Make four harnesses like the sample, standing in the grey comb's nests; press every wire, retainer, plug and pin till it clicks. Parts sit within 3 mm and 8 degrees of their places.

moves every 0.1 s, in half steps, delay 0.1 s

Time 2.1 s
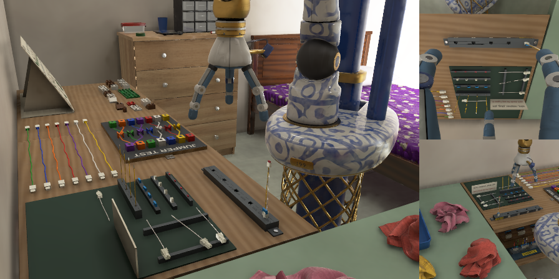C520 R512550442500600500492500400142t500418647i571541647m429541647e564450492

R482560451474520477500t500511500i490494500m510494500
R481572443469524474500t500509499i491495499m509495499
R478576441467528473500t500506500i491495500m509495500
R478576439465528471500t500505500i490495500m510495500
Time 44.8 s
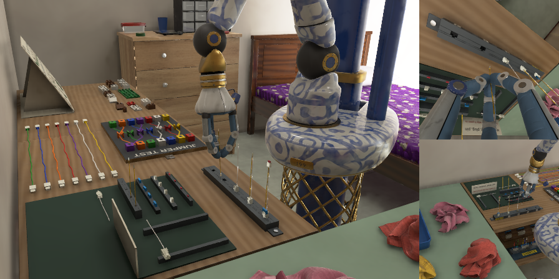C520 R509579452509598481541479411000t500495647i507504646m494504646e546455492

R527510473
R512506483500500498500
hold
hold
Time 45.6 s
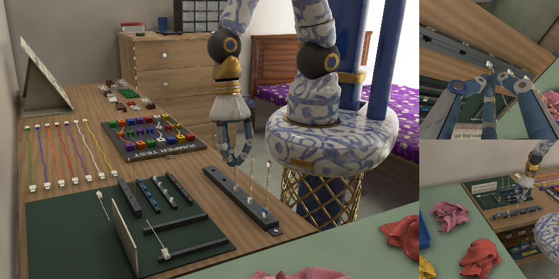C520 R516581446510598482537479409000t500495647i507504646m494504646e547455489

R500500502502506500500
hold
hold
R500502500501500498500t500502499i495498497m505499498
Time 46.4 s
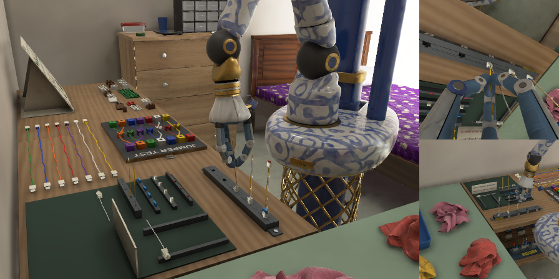C520 R516582446511598483532481407000t500495647i507505646m494505646e546455488

hold
hold
R500498500
R500496498
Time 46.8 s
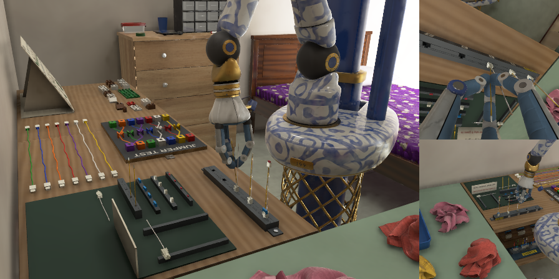C520 R516582446511598483532481407000t500495647i507505646m494505646e546456488

R500496498
hold
hold
hold
R502498501500494508500
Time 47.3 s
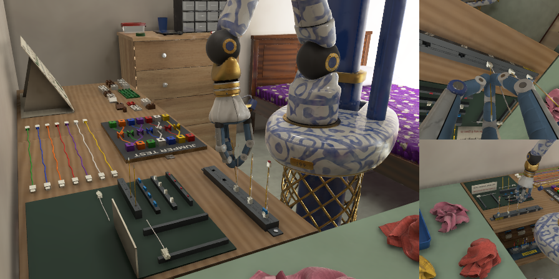C520 R516582446511598483532481407000t500495647i507505646m494505646e546455488

R504498501499490515500
R504498501498492511500
hold
hold
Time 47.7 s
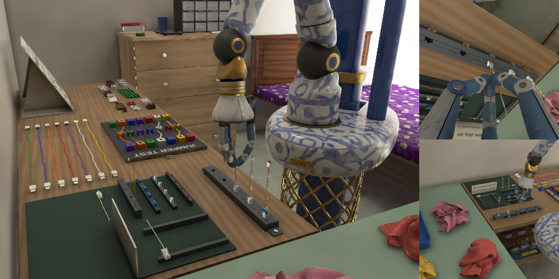C520 R516581446505598483537482409000t500495647i507505646m494505646e549454488

hold
R500500500502500501500
R500502500504500501500
R500504498i495498498m504497498
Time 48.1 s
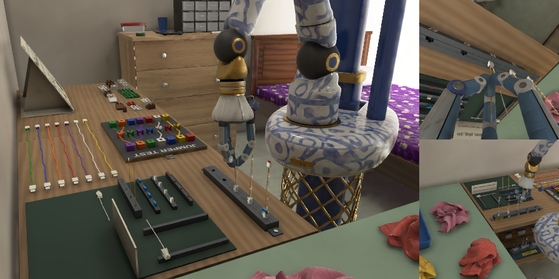C520 R516581446505599484538483409000t500495647i507505646m494505646e549454488

R500504500502500500500
R500504500
R500502500
hold
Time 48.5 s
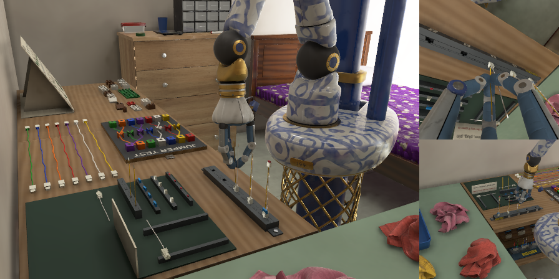C520 R516582446505599485538485409000t500495647i507505646m494504647e548455487

Rm506498498
hold
hold
R501500498505502503500
R505502495510506506500
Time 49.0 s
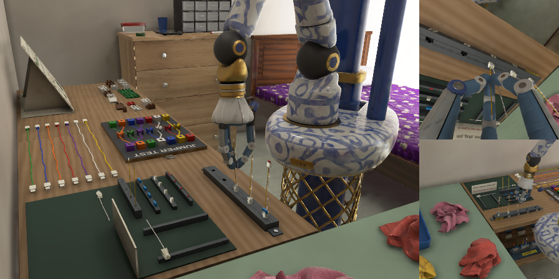C520 R516582446505599485538485409000t500495647i507505646m494504647e548455487

R506502492512508506500
R504502493512506506500
R501502496509504504500
R500504498
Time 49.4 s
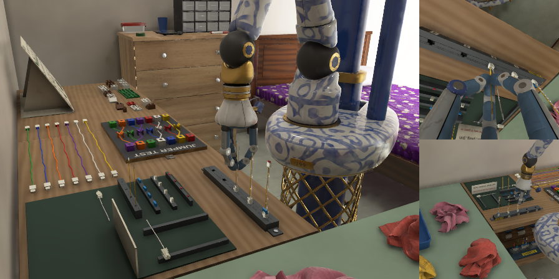C520 R517583445501600493534493406000t500495647i507505646m494504647e551455484

hold
hold
hold
R502496500
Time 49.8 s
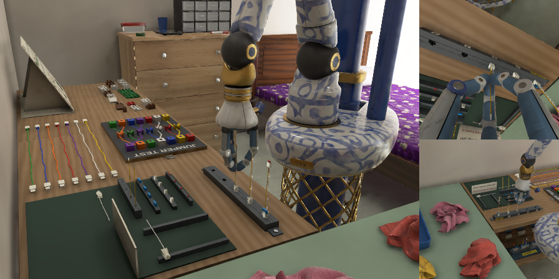C520 R517583445500600495533495406000t500495647i507505646m494504647e551455482

R502492500
R500490500
R500490500i496497498m506499497
R500492500
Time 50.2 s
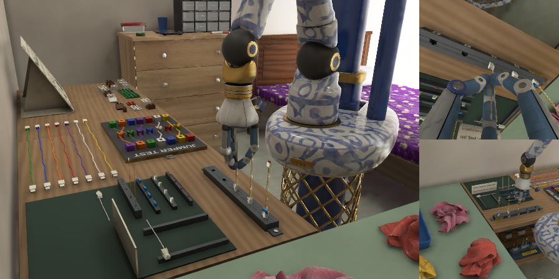C520 R517582445500600494533495406000t500495647i507505646m494504647e551455483

hold
hold
hold
R498500500498500499500
R499500502495500497500
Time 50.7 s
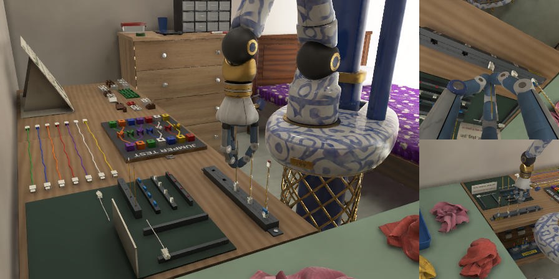C520 R517581445500600495533495406000t500495647i508504647m495504647e552455484

R497500503495500497500
R497500503495500497500
R497500503495500495500
R499500504495500495500
